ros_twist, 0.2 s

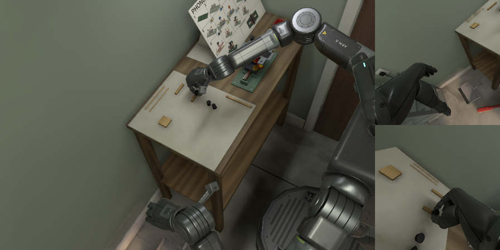R 663 -64 857, 6 0 -100, 100 3 6, 3, tips 15 32 124, 16 57 125, 6 43 73, -10 40 65, -21 39 59. L 396 429 987, 0 0 -100, -100 0 0, 96, tips 15 12 123, 21 -106 124, 4 -106 125, -13 -107 122, -28 -104 102. Base. Camera 114 592 1926, 38 -40 -84, -82 -57 -10

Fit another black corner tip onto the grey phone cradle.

right_twist: {linear: {x: -0.001, y: 0.000, z: 0.015}, angular: {x: 0.00, y: 0.00, z: 0.00}}
right_gripper: {position: 0.000}
right_thumb: {thumb_x: 0.007, thumb_y: 0.034, thumb_z: -0.012}
right_index: {index_x: 0.008, index_y: -0.029, index_z: -0.014}
right_middle: {middle_x: 0.002, middle_y: 0.000, middle_z: -0.005}
right_ring: {ring_x: 0.000, ring_y: 0.000, ring_z: -0.005}
right_little: {little_x: 0.000, little_y: 0.000, little_z: -0.005}
left_twist: {linear: {x: 0.000, y: 0.000, z: 0.000}, angular: {x: 0.00, y: 0.00, z: 0.00}}
left_gripper: {position: 0.096}
left_thumb: {thumb_x: 0.000, thumb_y: 0.000, thumb_z: 0.000}
left_index: {index_x: 0.000, index_y: 0.000, index_z: 0.000}
left_middle: {middle_x: 0.000, middle_y: 0.000, middle_z: 0.000}
left_ring: {ring_x: 0.000, ring_y: 0.000, ring_z: 0.000}
left_little: {little_x: 0.000, little_y: 0.000, little_z: 0.000}
cmd_vel: {linear: {x: 0.000, y: 0.000}, angular: {z: 0.00}}
